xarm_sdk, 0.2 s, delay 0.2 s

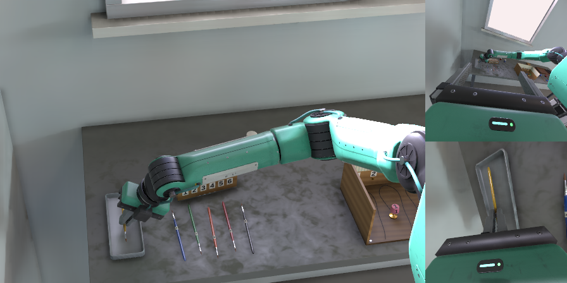R 605 -620 38, 46 -27 -85, -87 5 -49, 5. L 618 46 442, -20 -97 -13, -97 18 15, 110. Camera 622 577 1260, -14 -76 -64, -98 17 1
right.set_servo_cartesian([604.8, -619.5, 37.9, -150.1, -12.2, -100.2])
right.set_gripper_position(42)
left.set_servo_cartesian([618.3, 45.8, 442.4, 131.0, -78.8, -52.1])
left.set_gripper_position(850)

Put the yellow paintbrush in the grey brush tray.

right.set_servo_cartesian([604.9, -619.8, 26.4, -150.0, -12.2, -100.2])
right.set_gripper_position(51)
left.set_servo_cartesian([618.0, 46.1, 442.6, 131.1, -78.9, -52.1])
